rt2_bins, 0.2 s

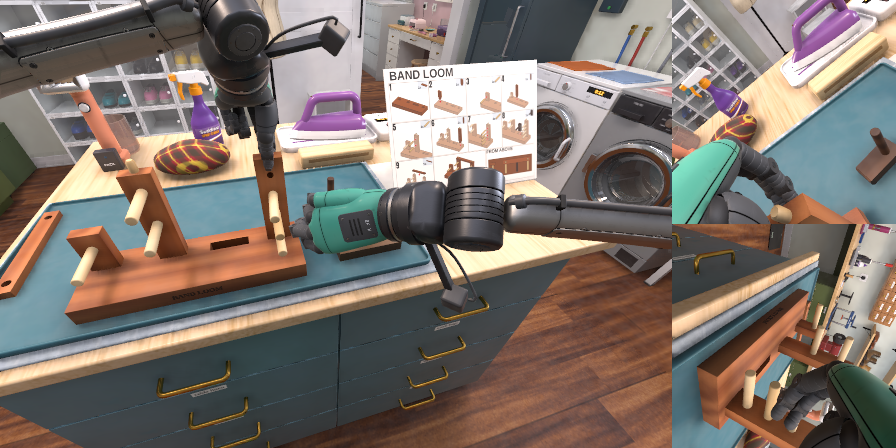R 485 -16 136, 87 19 -45, -28 95 -13, 31, tips 15 24 124, 24 70 125, 6 70 126, -10 40 66, -22 39 60. L 570 71 199, 0 -1 -100, -98 -20 0, 13, tips 14 -31 124, 23 -59 125, 10 -59 125, -10 -43 56, -22 -42 51. Base. Head -4 33. Camera 144 -6 417, 76 -6 -65, -7 -100 1

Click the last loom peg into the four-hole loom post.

0 137 114 127 121 165 124 172 128 128 128 128 128 128 128 128 128 128 128 128 128 128 128 128 128 128 128 128 128 254 128 128 128 128 128 128 128 128 128 128 128 128 128 128 128 128 128 128 128 128
